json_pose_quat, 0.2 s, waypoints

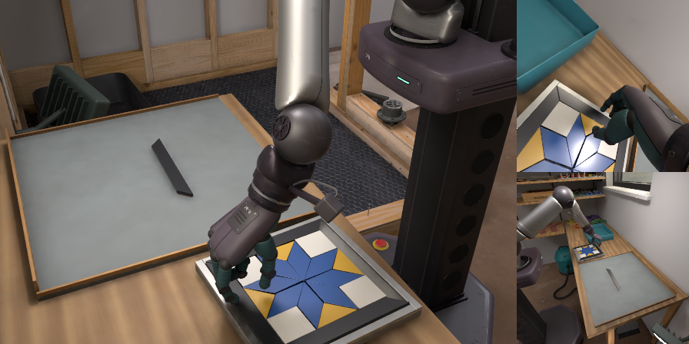R 569 323 54, -12 -1 -99, 99 7 -12, 20, tips 15 23 125, 15 71 125, 7 44 74, -10 40 66, -21 39 60. Base. Camera 794 858 650, -34 -75 -57, -91 41 0
{"arm": {"position": [0.569, 0.323, 0.054], "rotation": [0.041, -0.682, -0.729, 0.044], "gripper": 0.020, "thumb": [0.015, 0.023, 0.125], "index": [0.015, 0.071, 0.125], "middle": [0.007, 0.044, 0.074], "ring": [-0.010, 0.040, 0.066], "little": [-0.021, 0.039, 0.060]}, "base": [0.000, 0.000, 0.000]}

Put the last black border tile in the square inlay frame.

{"arm": {"position": [0.569, 0.291, 0.068], "rotation": [0.038, -0.683, -0.728, 0.042], "gripper": 0.019, "thumb": [0.015, 0.022, 0.125], "middle": [0.007, 0.044, 0.075], "little": [-0.022, 0.040, 0.059]}}
